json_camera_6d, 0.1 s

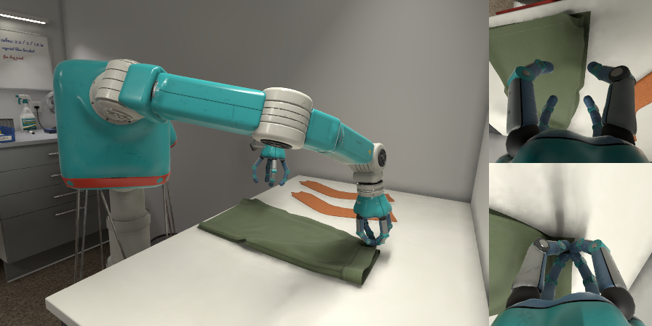R 324 195 754, 17 97 18, 21 14 -97, 1, tips 0 -10 120, 7 0 118, 0 4 117, -7 0 118. L 83 60 1020, -13 99 7, -8 -9 99, 69, tips 0 41 123, 41 0 123, 0 -41 123, -41 0 123. Base. Camera 1177, 2 -98 -21
{"right": {"position": [0.324, 0.195, 0.754], "rotation": [0.962, -0.205, 0.182, 0.213, 0.139, -0.967], "gripper": 0.001, "thumb": [0.000, -0.010, 0.120], "index": [0.007, 0.000, 0.118], "middle": [0.000, 0.004, 0.117], "ring": [-0.007, 0.000, 0.118]}, "left": {"position": [0.083, 0.060, 1.020], "rotation": [-0.987, -0.126, -0.095, -0.085, -0.085, 0.993], "gripper": 0.069, "thumb": [0.000, 0.041, 0.123], "index": [0.041, 0.000, 0.123], "middle": [0.000, -0.041, 0.123], "ring": [-0.041, 0.000, 0.123]}, "base": [0.000, 0.000, 0.000]}

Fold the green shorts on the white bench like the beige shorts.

{"right": {"position": [0.327, 0.197, 0.752], "rotation": [0.962, -0.214, 0.172, 0.204, 0.137, -0.969], "gripper": 0.000, "thumb": [0.000, 0.010, 0.106], "index": [-0.018, 0.000, 0.098], "middle": [0.000, -0.018, 0.099], "ring": [0.018, 0.000, 0.098]}, "left": {"position": [0.082, 0.060, 1.020], "rotation": [-0.987, -0.126, -0.095, -0.085, -0.085, 0.993], "gripper": 0.069, "thumb": [0.000, 0.041, 0.123], "index": [0.041, 0.000, 0.123], "middle": [0.000, -0.040, 0.124], "ring": [-0.042, 0.000, 0.123]}, "base": [0.000, 0.000, 0.000]}
